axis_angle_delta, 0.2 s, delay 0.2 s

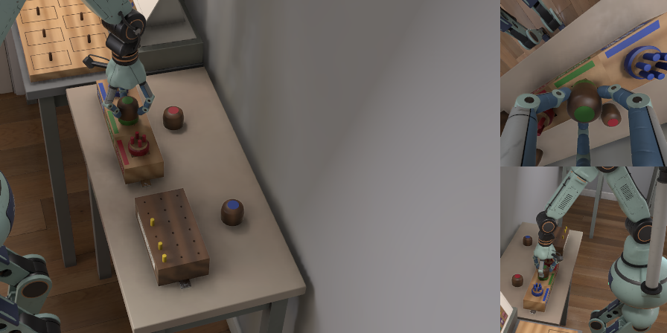R 371 150 95, -1 -1 -100, 88 48 -1, 47, tips 0 -30 146, 28 15 146, -28 15 146. Base. Camera 84 -1274 1427, 28 63 -72, 94 -33 7

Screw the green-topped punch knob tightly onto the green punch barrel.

position: 0.1 0.0 -0.2; rotation: 0.00 -0.01 -1.00 28.5; gripper: 3.2; thumb: 0.0 1.5 -0.5; index: -2.0 -1.0 -0.7; middle: 1.6 -1.2 -0.7
base: 0.0 0.0 0.0
